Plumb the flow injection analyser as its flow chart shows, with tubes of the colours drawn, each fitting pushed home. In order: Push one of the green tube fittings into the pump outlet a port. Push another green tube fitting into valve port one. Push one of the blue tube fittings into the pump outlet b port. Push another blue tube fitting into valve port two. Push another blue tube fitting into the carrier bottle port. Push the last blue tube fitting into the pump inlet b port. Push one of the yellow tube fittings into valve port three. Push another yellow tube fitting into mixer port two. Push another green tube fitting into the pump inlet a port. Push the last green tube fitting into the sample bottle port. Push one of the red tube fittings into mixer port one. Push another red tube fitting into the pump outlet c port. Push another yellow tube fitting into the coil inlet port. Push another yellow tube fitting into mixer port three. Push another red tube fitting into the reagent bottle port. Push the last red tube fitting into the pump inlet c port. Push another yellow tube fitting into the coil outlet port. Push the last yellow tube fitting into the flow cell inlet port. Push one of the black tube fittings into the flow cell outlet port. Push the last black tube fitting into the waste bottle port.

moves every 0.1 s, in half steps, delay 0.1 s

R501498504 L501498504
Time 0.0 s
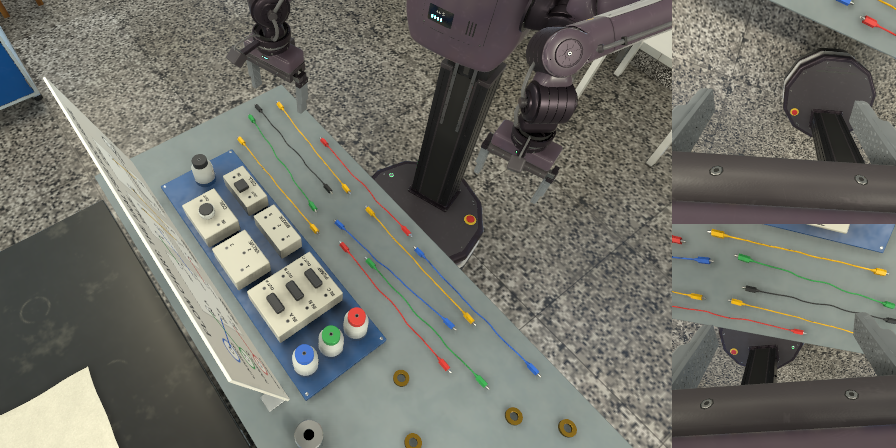C558 R476681438500600500420500559110e488603514 L588692391500600500420500559110e656606422

R501496504 L501494504
R500486502e501488494 L500484502e493486497
R500472502e501474494 L500472502e493470497
R501460504e501464494 L501460504e493460497
R501450504e503460493 L501450504e494456499
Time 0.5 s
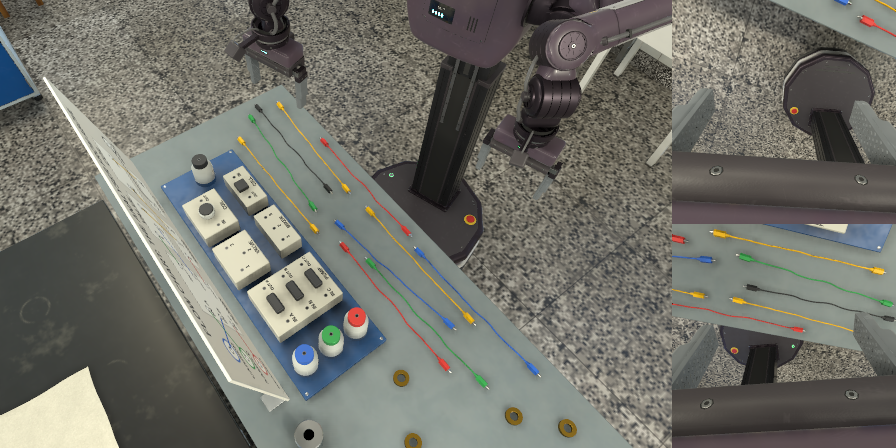C558 R475676438500600500420500559110e488600514 L588688391500600500420500559110e656603422

R501446504e505456493 L501446504e494454501
R501454504e503460493 L500452502e494456499
R501460504e501462492 L500458502e491458497
R500460502e501462492 L500460502e493458497
R500460502e501460494 L500460502e493458497
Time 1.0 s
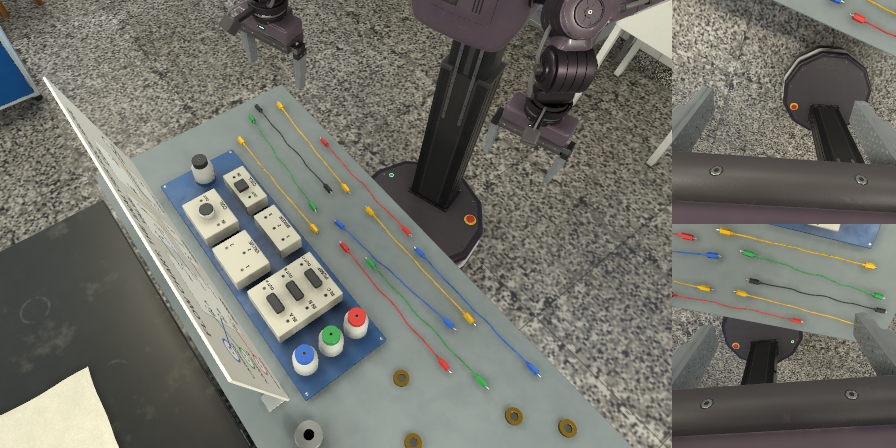C558 R476663438500600500419500559110e488588514 L588675391500600500420500559110e656591423

R501458504e501460494 L501458504e493458497
R501458504e501462494 L501458504e493458497
R501458504e501462494 L501458504e493460497
R501460504e501462494 L501458504e493460497
R501460504e501462492 L500460502e493458497
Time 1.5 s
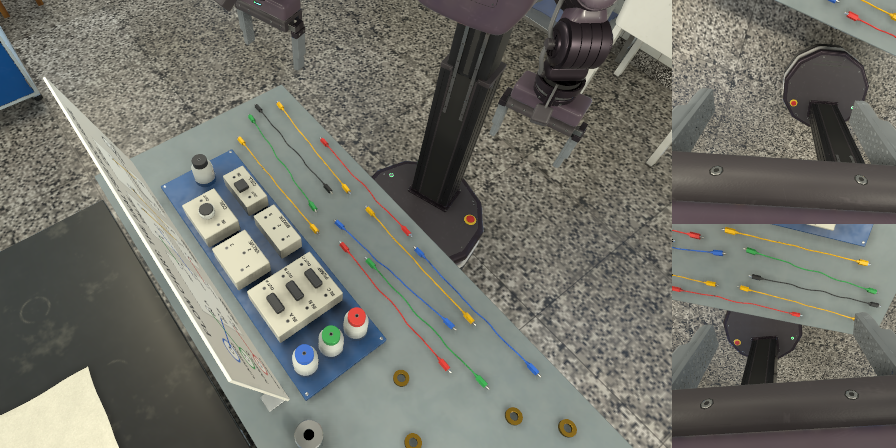C558 R475652438500600500420500559110e488577514 L588664391500600500420500559110e656580422

R500464502e499464492 L500464502e493460495
R500472502e497468492 L501472504e493464493
R501486504e497482494 L501484504e493480493
Le493494495
hold
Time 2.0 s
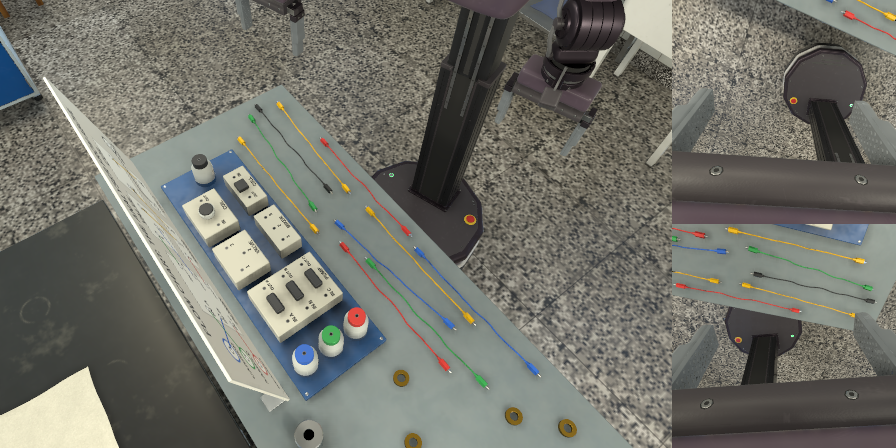C558 R476645438500600500419500559110e487568514 L588657391500600500420500559110e656570422

hold
R508516501491506497460 L499508506499502506460
R517536495483512495460 L495520509498504512460
R521552495476518492460 L492526513497506517460
R525558492472522488500e435568547 L490532514497508521460
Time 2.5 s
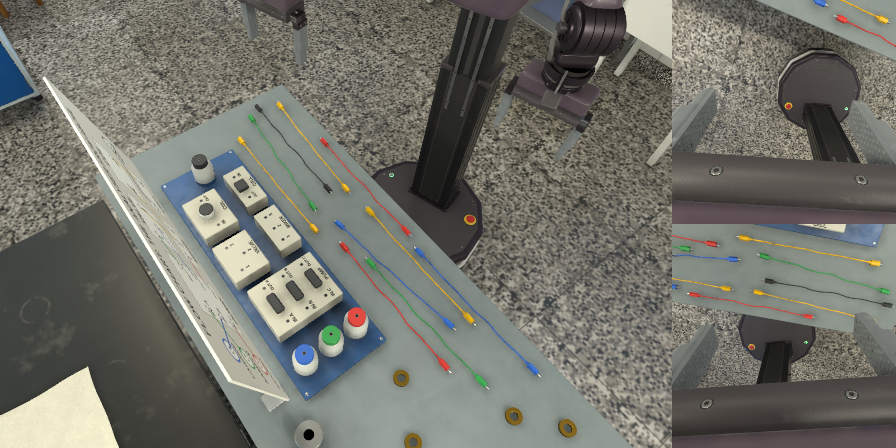C558 R477650437502600494422505563110e483571517 L588659391495600500421497561106e659573421

R525564492467526485500e430590554 L490540514496508523460
R521562495467530485460e440590556 L488544514494510525460
R514546498474528488460 L490540514493510521473
R510530500480522491470e475552534 L494532513495508517500
R512524502482518491500e476566528 L496528511494508515500
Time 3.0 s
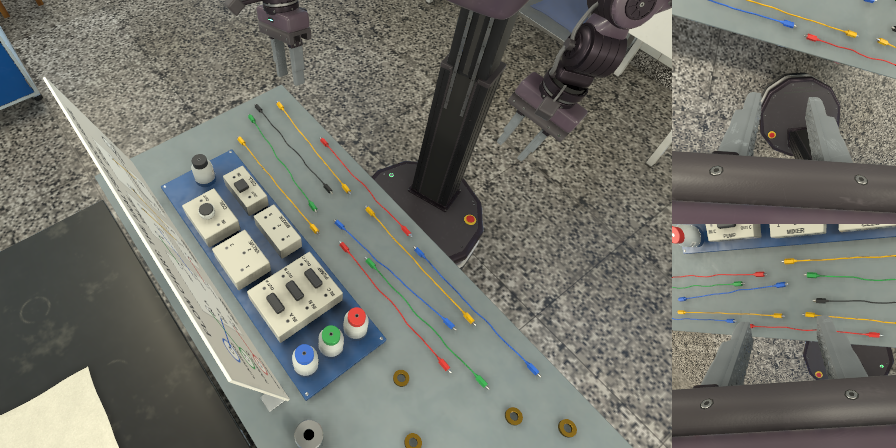C558 R483666435508594466442532575051e467591532 L585670395475597497428484568036e672588420

R511524502484516490500e472598527 L493528509494508513500
R503520506487516492500e477612522 L493524509496506511500
R495516509489516494500e488606516 L495522509495506507500
R497514509489516494500 L497520509493508507500
R499512508489516494500e504600512 L499520508493508507500
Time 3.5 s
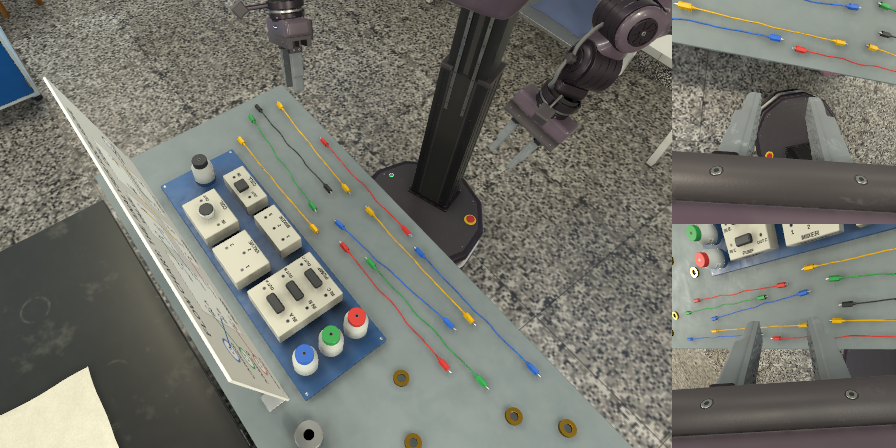C558 R484672435508587452459547578036e462615540 L583679397463593494436479574036e679600420

R501510508489516494500e511618506 L500520510495506507500
R496516515491518493500e520622511 L499522508493506505500
R491518522491520493500e528610520 L499524508492508503500
R490520526489520494500e536602523 L500526510492508503500
R490518526489520494500e540590524 L500526510491508506500
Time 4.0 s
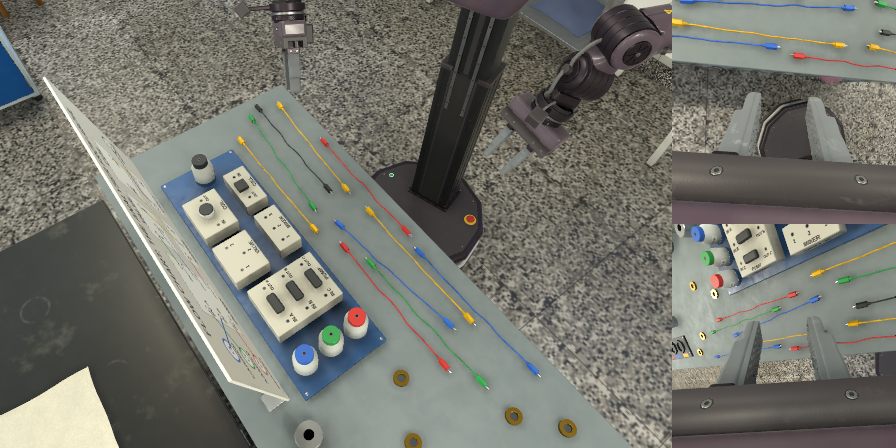C558 R483676439504582443475556579036e465642545 L582685398458590491443481580036e682609421

R489520532491518495500e538566534 L502526510489510506500
R490532548495510505500e522512571 L504540514486512504500e513580518
R490546564498498514500e512470599 L509554517484512503500e513578528
R496552574504484524500 L511558518484510501500e514576538
R502556573507472531500 L511554518484506501500
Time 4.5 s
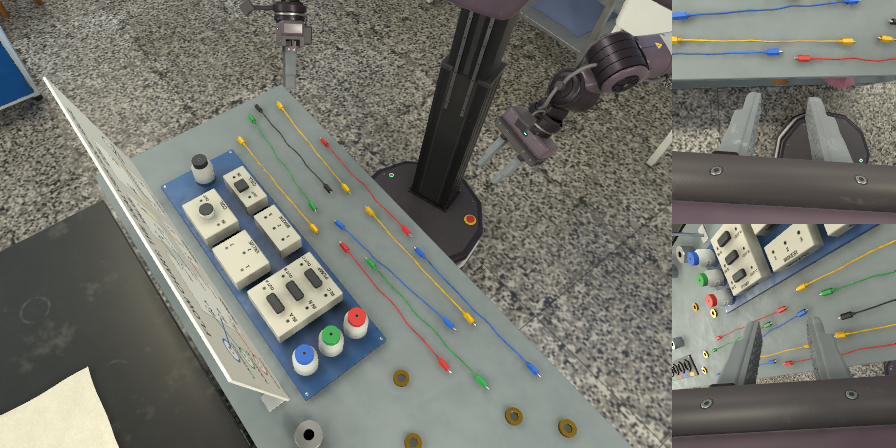C558 R480686451496579439478559578036e473652562 L582697401453587486452489587036e686631427

R507560568510462535500 L513550516488502500500
R512564563510456537500 L514546514490500500500
R515562556510454539500e498410535 L514542510492498501500
R516558552512452539500e488410514 L512538510494496501500
R516552548510454535500e490428502 L512532510496496501500
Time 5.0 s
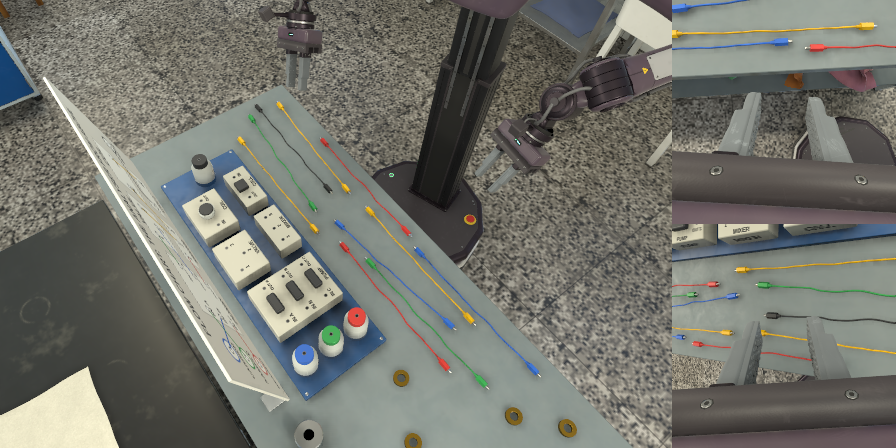C558 R482703468490582444432536564036e475632580 L585710405453585478453497588036e690645439

R513546542509458531500e496448499 L512528510496496501500
R517544540508462527500e495468493 L512526510496496503500
R513536532506466523500e497484496 L509522509496496503500
R510528527505472519500e500494500 L507516507498496500500
R510524525505476517500 L505512505
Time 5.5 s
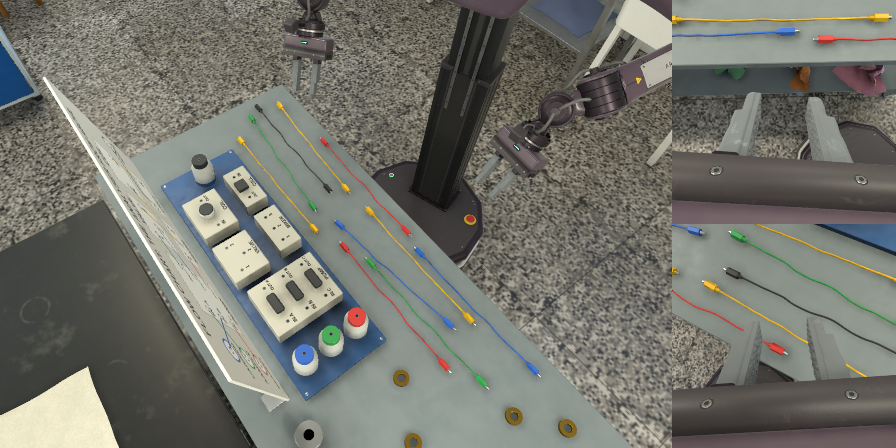C558 R486715478488584446407510536036e473618579 L587718407453584473450500587036e692649449

R507522519504482514500 L504506501498498500500
R506516513502486510500
R506506509501492506500
hold
hold
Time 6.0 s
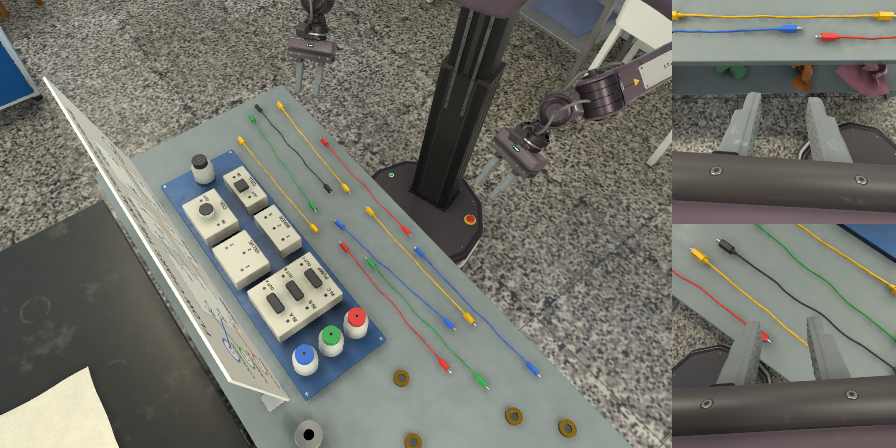C558 R487719482487584447403500524036e473618579 L588719407453584472449500586036e693649451

hold
hold
hold
L503498504
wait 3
R513504494500498500510 L494502487494512487488
R524508486500496500500 L489506467486524474500e465506419
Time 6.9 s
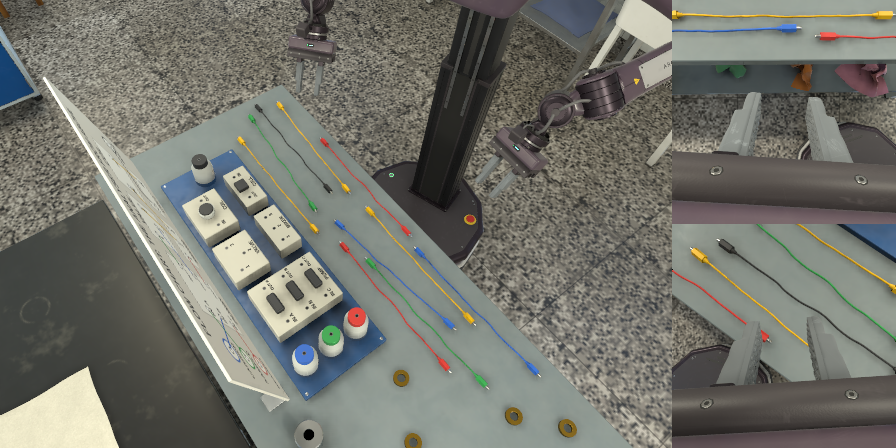C558 R487719482487584447403500524036e473618579 L588719407453584472449500586036e693649451

R525510482500496500500 L489506455481528469500e451538437
R523510482500496500500 L487506458480528467500e441566463
R526510484500496500500 L485504460480530467500e431566464
R530510483498496500500 L482506452478534461500
R533512480498494500500 L481508442474540453500
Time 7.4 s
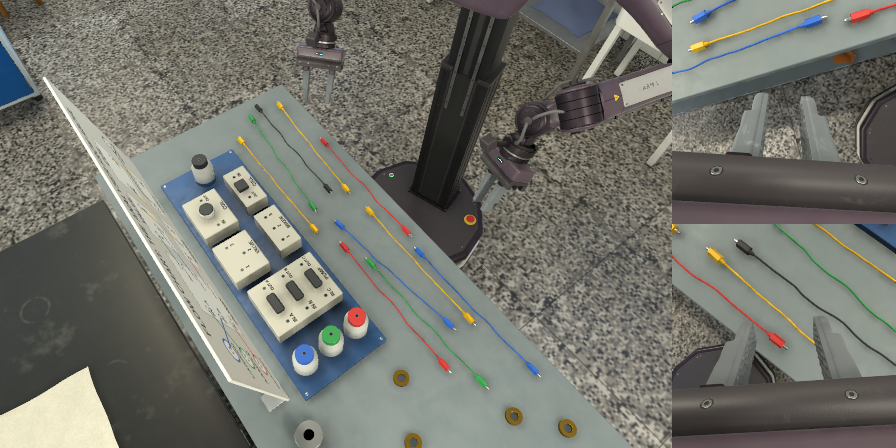C558 R494722477489584447402500520046e478635583 L584721396470590467476526594024e680659436

R535512478500494500500 L478508437473544448500
R531512479500496500500 L475508435473546446500e397522440
R524508484500496500500 L478504451481538455500e420484432
R515504494 L485500470489526467500e443448424
R510502498 L495500481492518475500e454430426
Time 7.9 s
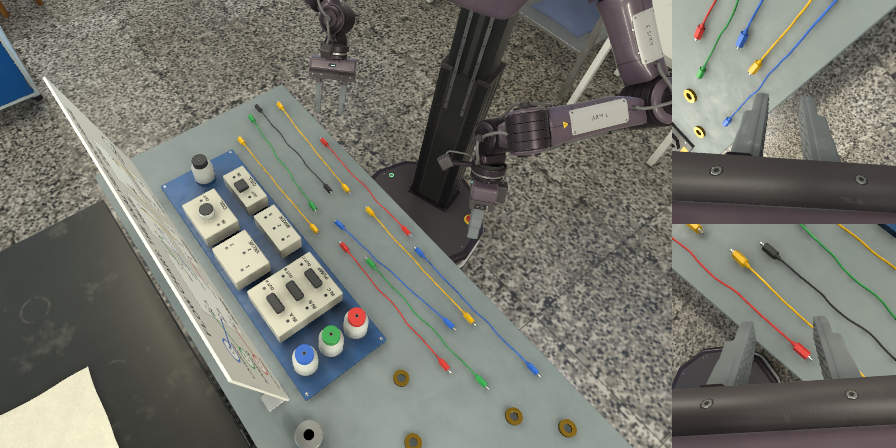C558 R501725471492584446401500515046e484650582 L577724381496588453530545584024e655666420

R510502498 L499502482494516477500e453430437
R510502496500498500500 L497502482497516478500e449436449
R510504496 L493502479496518474500e438440455
R509504494 L490504473492524465500e416440459
R509502494 L488504465491530457500e404442467
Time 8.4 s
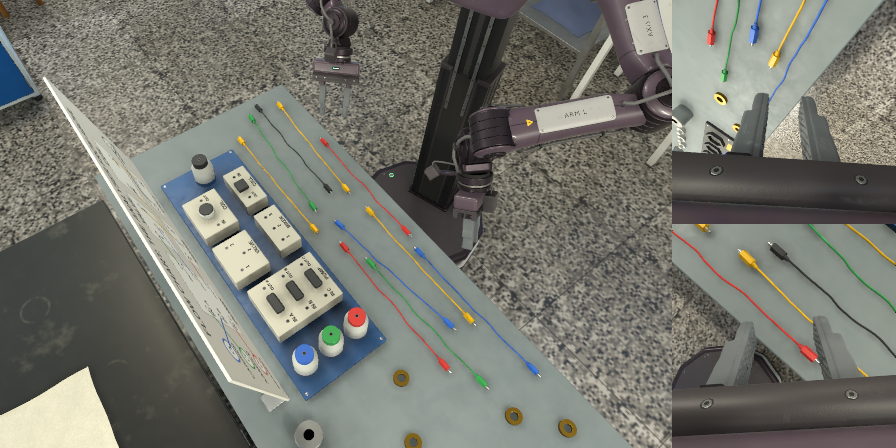C558 R504726470492584446401500514046e485654581 L576724375507585448552541575024e641648404

R508500497500498500500 L490504461488534453500e401450479
L489504459488534451500e404468493
L488504463488532453500e411482502
L489504469491530459500e424482506
L492502475493524469500e439486510
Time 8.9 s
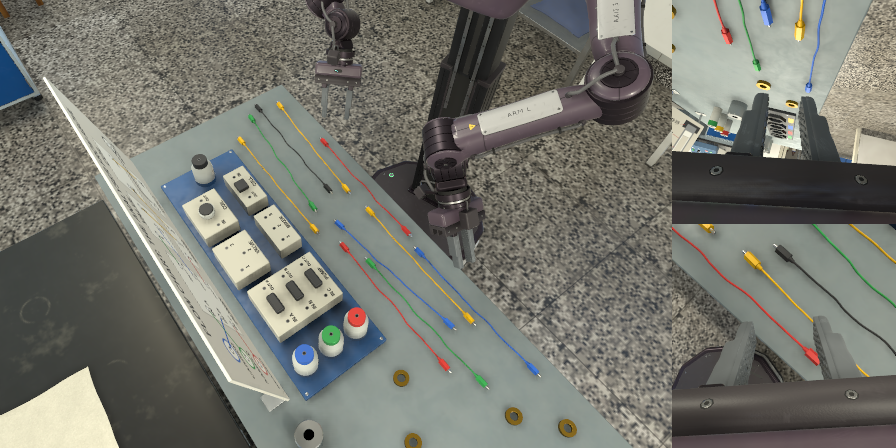C558 R505726468493584446401500513046e486656580 L572726363525571434586515549024e616637399

L495500481494516477500e457496509
L498502490496510486500
L502500498499504494500
hold
R502500502 L502500502
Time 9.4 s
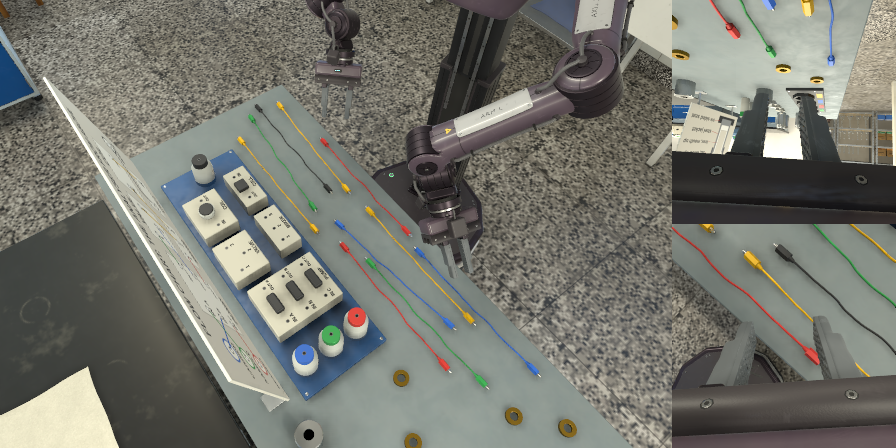C558 R505727468493584446401500514046e486656580 L570727358528563427593500536024e606635401

hold
B503501501
B511505503
B521510505
R501500494500500500500 B531515507
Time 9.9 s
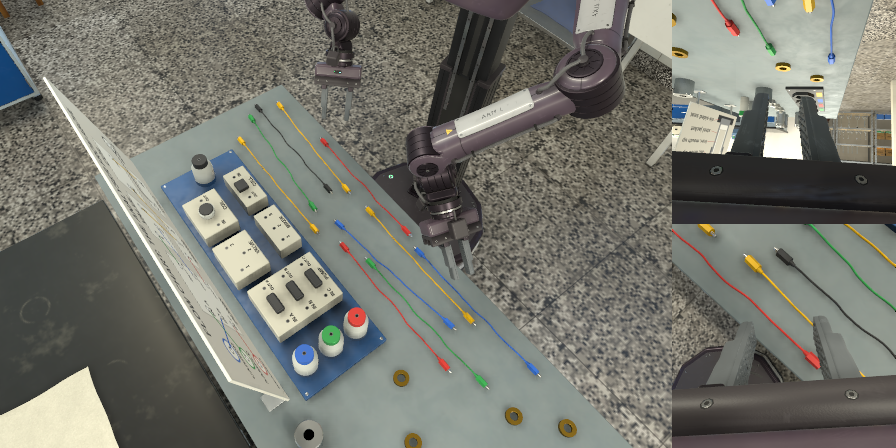C558 R505726466493584446401500513046e485656578 L570726356529563428593499536024e606635399

B538518509
B541519510
B540519510
B535517508
B527513506
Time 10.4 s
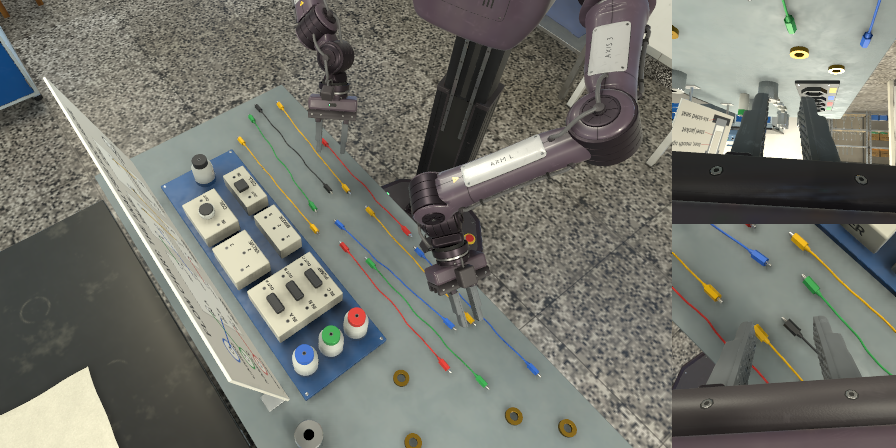C558 R502727438495584446400500509046e479656553 L571727331531563429592499540024e606635378

B517508504
hold
hold
hold
R500500502
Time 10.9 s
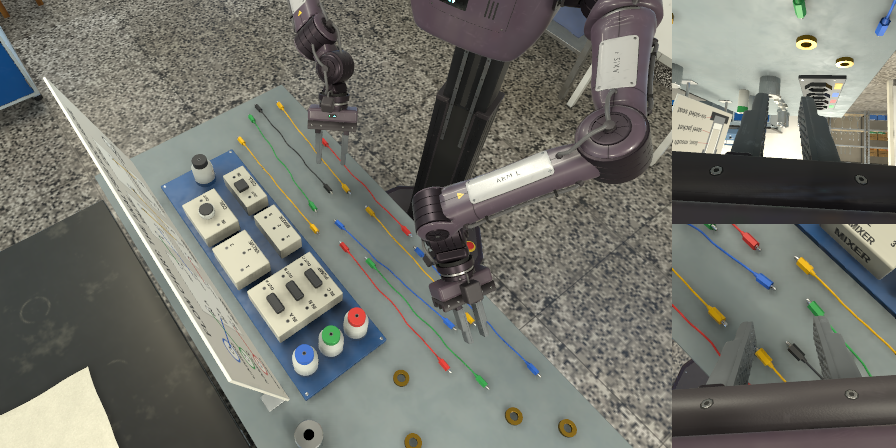C558 R502726432495584446400500508046e477655543 L573726325532563429591499540024e607635369

hold
hold
hold
hold
hold
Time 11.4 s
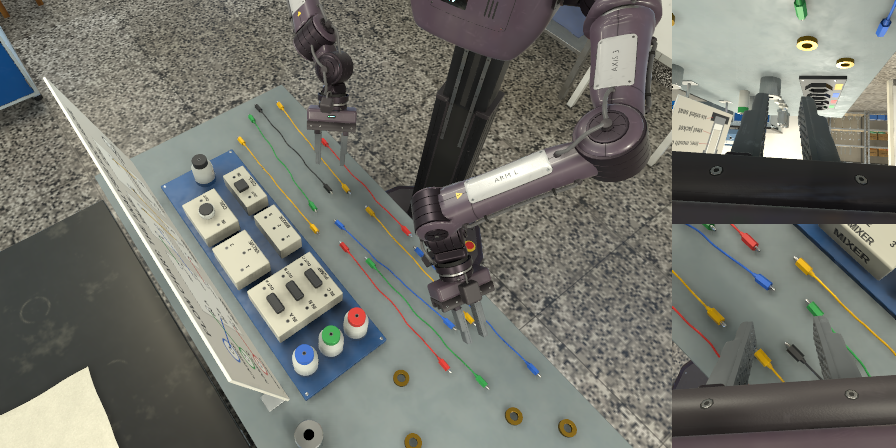C558 R502727431496584446400500509046e477656543 L572727325532563429591499540024e606635369

hold
L511524492500494500500
L519554479500486500500
L525576470500480500500
L529584467498478502500
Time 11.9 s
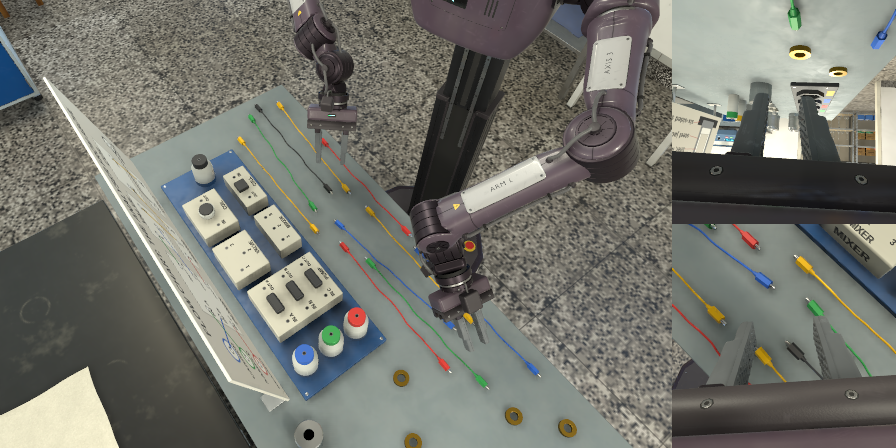C558 R502727432495584446400500508046e477656543 L575735322537563432588499547024e605639371

L529582469498478502500
L526574474500480500500
L519560481500486500500
L514548488500492502500
L511536492
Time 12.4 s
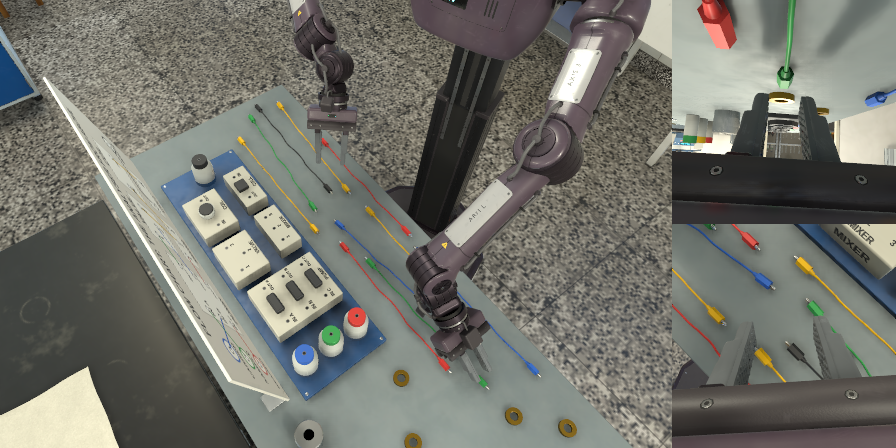C558 R502727432495584446400500509046e477656543 L581754314548563439579499561024e594656382

L508522497
L506510499
hold
hold
L502498502498500500476
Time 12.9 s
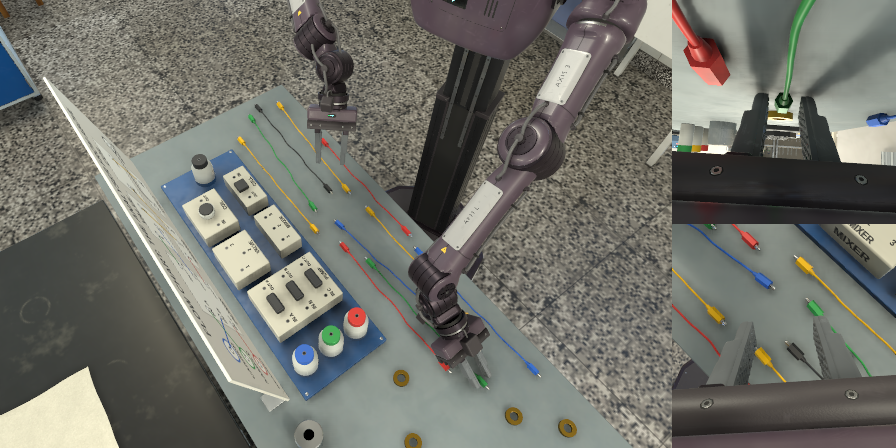C558 R502727432496584446400500508046e477656543 L582760313549563440578500563024e590662388

hold
hold
hold
hold
hold
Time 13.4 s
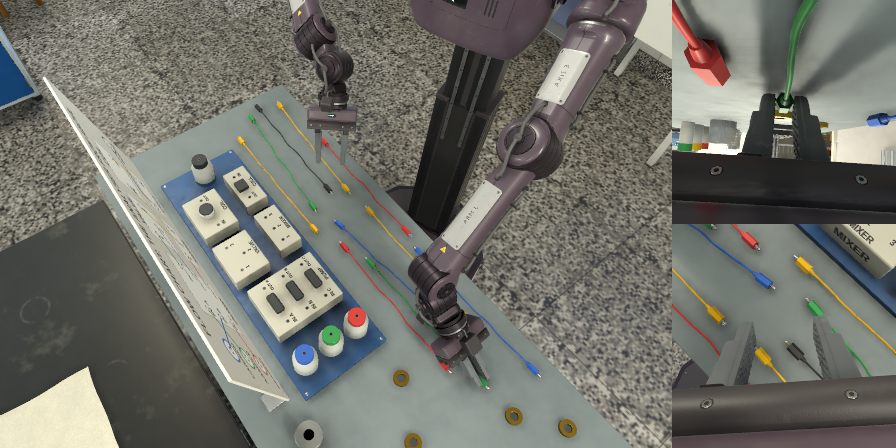C558 R502727432496584446400500508046e477656543 L582760313549562439578500562013e590662389

hold
hold
L496472513
L487446522502500502500
L484422527503500504500
L481412531504502510500
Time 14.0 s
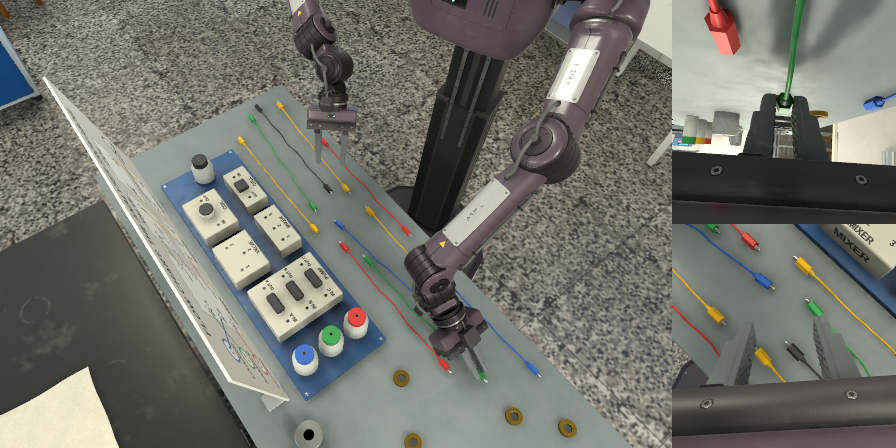C558 R502727432496584446400500509046e477656543 L580754315548563439578500562013e593656383

L482416527505504521500
L485428521508504535500e585426450
L485432519509506543500e601426459
L481424519512506551500e623430472
L476414524513508557500e640436488
